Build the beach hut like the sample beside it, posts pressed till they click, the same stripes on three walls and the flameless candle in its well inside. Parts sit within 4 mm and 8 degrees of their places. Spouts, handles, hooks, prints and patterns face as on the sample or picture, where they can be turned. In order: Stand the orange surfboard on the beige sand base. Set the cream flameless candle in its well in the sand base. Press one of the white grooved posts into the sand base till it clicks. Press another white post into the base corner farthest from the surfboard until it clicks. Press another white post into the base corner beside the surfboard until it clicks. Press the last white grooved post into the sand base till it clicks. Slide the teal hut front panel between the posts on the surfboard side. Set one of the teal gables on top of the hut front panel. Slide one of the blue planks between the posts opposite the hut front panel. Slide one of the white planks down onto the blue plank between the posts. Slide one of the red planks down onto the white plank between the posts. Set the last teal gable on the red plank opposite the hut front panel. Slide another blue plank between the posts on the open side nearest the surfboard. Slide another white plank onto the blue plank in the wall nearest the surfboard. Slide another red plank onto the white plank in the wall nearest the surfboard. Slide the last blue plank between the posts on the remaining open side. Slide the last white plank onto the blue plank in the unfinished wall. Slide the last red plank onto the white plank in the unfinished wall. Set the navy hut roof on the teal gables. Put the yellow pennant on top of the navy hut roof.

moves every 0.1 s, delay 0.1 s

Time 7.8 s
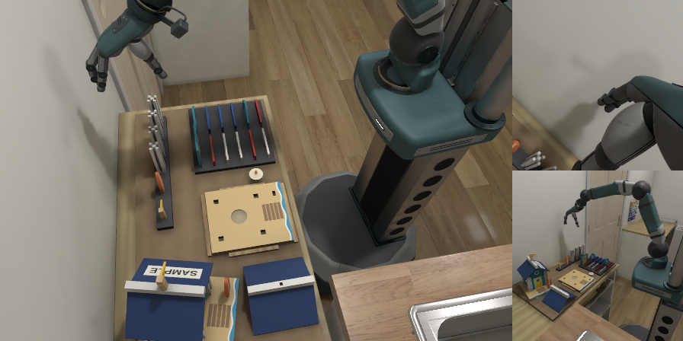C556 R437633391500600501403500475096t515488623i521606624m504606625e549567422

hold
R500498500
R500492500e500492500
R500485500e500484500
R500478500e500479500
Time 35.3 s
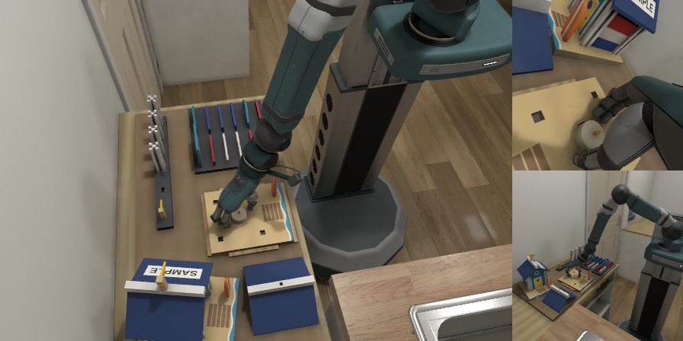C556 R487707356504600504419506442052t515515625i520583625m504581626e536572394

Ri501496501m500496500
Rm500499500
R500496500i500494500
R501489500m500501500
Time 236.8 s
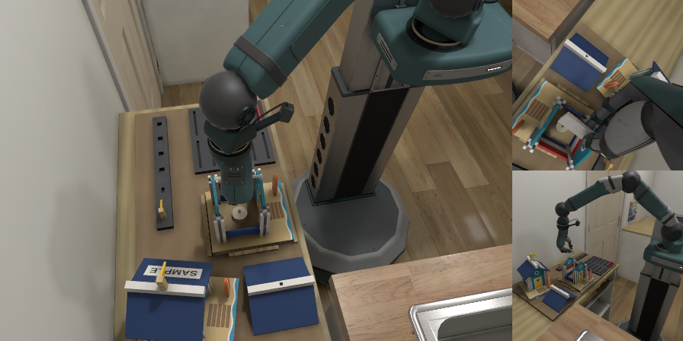C556 R490657345496581559503559419003t514537624i521554625m504556625e548559389

R503542489501493499500
R503538490501494499500
R502532491501494499500t501503499i500499500
R502523494
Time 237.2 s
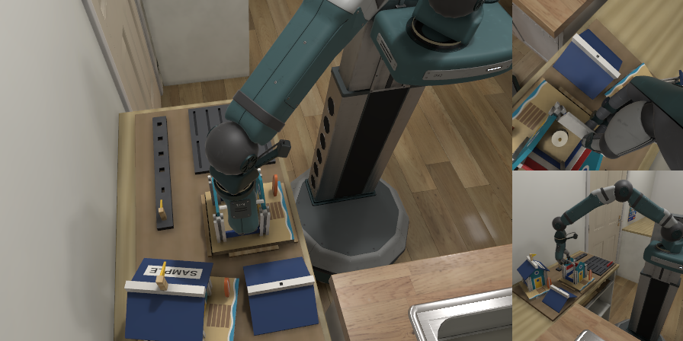C556 R491673340492580560512560421003t514537624i521555626m504556625e544569383

R501515496500498500500
R501507499500499500500
R500502500500499500500
hold
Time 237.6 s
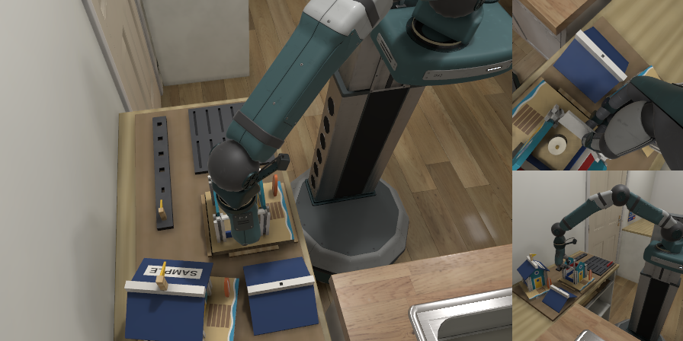C556 R491677339491580560514561422003t515537624i521555626m504556625e544572382

hold
R500503498501500499500
R500505498
R499507500
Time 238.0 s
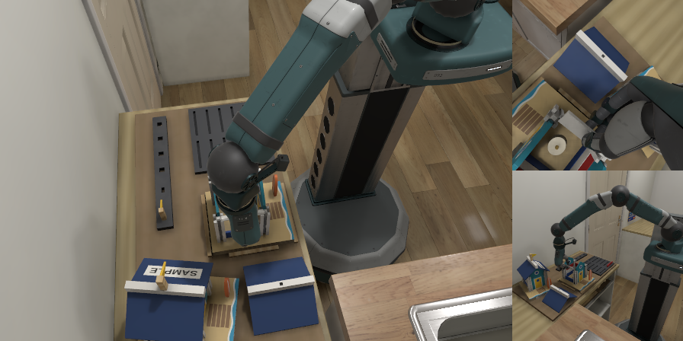C556 R491678339491579561514561422003t515537624i521555626m504556625e543574381

R499506503500501500500
R500504504
R500503503
R498502501
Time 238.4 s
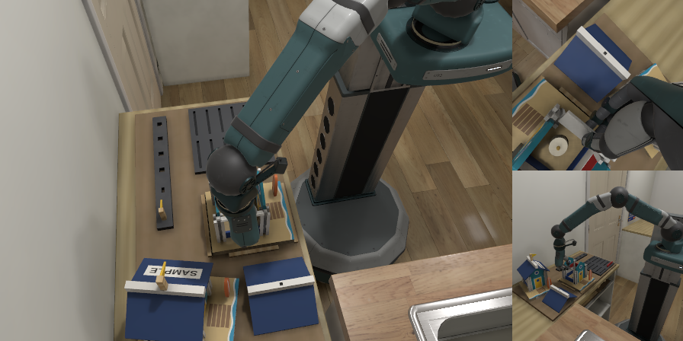C556 R491680340492579561514561422003t515537624i521555626m504556625e543574381

hold
R499501501
R500502501500501500500
R500502502
